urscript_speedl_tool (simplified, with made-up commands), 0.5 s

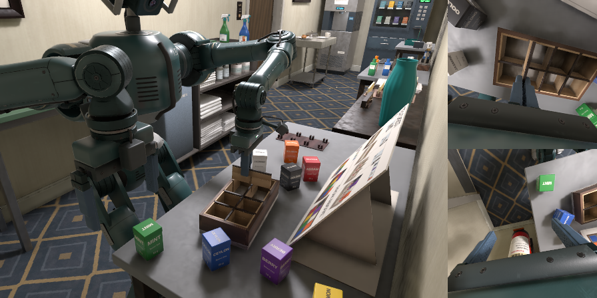R -154 297 405, 1 100 -1, 55 0 84, 110. L 68 415 715, 0 100 0, -44 0 -90, 3. Base. Camera 516, 1 44 90, 100 -2 0

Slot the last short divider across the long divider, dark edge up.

right: speedl(in_tool([0.000, 0.000, 0.000, 0.00, 0.00, 0.00]), a=5)
right: rq_move(0)
left: speedl(in_tool([0.002, -0.001, 0.018, 0.00, 0.00, 0.00]), a=5)
left: rq_move(255)
set_base([0.000, 0.000, 0.000])
